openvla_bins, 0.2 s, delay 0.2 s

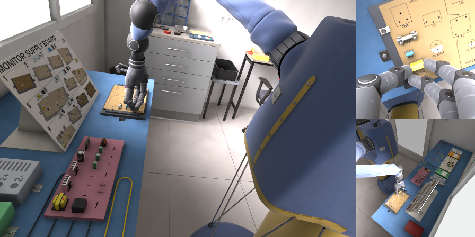R -181 -59 937, -16 78 60, 37 -52 77, 4, tips 0 -17 176, 15 22 178, -15 -3 172. Camera 531, 17 -83 -53

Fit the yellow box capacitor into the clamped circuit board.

128 131 130 128 128 128 0 128 128 128 128 128 128 128 128 128
